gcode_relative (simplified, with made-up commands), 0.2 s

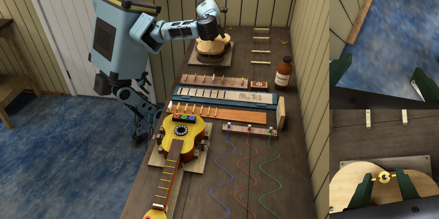R 465 -394 1035, 36 -34 -87, -69 -72 0, 41. L 260 272 361, 38 -36 -85, -70 -72 -1, 110. Base. Camera -680 -1447 1825, 40 63 -66, 79 -60 -10

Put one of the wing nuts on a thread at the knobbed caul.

T1 G91 G1 X-0.1 Y-0.1 Z-4.6 A0.0 B0.0 C0.0 S31.4
